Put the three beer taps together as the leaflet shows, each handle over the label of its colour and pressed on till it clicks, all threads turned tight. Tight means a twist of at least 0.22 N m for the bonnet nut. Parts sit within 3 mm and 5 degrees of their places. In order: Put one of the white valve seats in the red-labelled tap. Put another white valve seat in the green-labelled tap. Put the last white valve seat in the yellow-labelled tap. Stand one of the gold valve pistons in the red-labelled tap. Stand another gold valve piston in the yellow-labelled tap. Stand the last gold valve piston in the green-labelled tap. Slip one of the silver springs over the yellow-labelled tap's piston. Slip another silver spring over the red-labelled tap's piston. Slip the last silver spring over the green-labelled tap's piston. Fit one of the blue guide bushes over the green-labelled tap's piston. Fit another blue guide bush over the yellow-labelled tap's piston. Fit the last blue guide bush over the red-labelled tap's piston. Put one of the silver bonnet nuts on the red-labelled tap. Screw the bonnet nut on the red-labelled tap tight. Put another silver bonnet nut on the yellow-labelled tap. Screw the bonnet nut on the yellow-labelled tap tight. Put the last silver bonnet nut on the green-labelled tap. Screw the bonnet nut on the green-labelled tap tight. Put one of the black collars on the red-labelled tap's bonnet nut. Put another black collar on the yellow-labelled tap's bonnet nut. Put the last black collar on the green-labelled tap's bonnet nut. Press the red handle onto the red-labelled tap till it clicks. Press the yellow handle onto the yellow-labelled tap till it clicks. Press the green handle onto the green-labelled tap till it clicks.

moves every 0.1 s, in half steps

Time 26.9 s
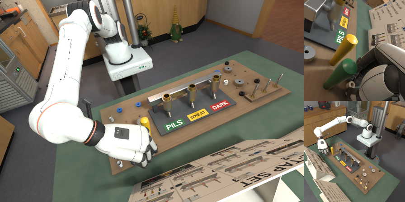C544 R474621309501600500600499509011t521550677i534582679m509582679r486557594l469555584e434532401

Rt500500499i500493499m500494499
Rt500504499i499497499m500498499
Rt501508497i499498498m500499498r500500496l501501497
Rt501509498l501501496
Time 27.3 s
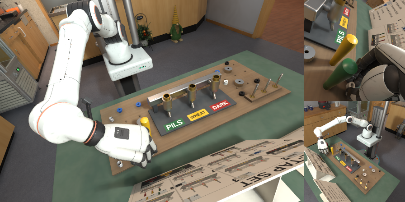C544 R474621309501600500600499509009t521550677i534580678m509581678r486557592l470556583e434532401

Rr500500496
Rt500505499m500497499r500500496l501501497
Rr500500496l500501497
hold
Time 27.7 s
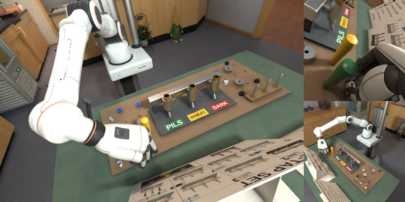C544 R474621309501600500600499509010t521550677i534580678m509581678r486557587l470557578e434532401

R500496502r500501497l500501497
R500486502
R500472502
R500450502r499501499
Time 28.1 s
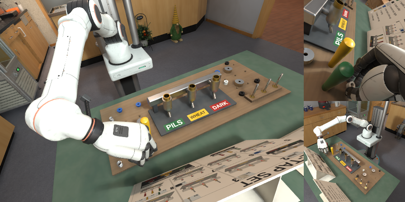C544 R474617309501600500600499509010t521550677i534580678m509581678r486558584l469558576e434531402

R501432506
R507414513
R513404522
R522404534
